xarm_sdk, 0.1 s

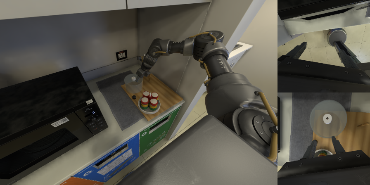R 647 -378 1097, 38 15 -92, 33 -94 -2, 52. L 350 330 1320, 0 0 -100, -34 -94 0, 110. Base. Head -32 46. Camera 118 -43 1585, 59 -37 -72, -53 -85 0
right.set_servo_cartesian([646.7, -378.0, 1097.5, -179.0, -23.7, 19.0])
right.set_gripper_position(401)
left.set_servo_cartesian([350.4, 329.5, 1320.3, 179.9, -0.1, -20.1])
left.set_gripper_position(850)
base.move(0.0, 0.0, 0.0)
head.move(-31.9, 46.0)

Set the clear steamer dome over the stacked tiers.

right.set_servo_cartesian([699.7, -378.6, 1094.1, -179.0, -26.2, 24.0])
left.set_servo_cartesian([350.7, 329.7, 1320.4, 179.8, 0.0, -20.1])
base.move(0.1, 0.0, 0.0)
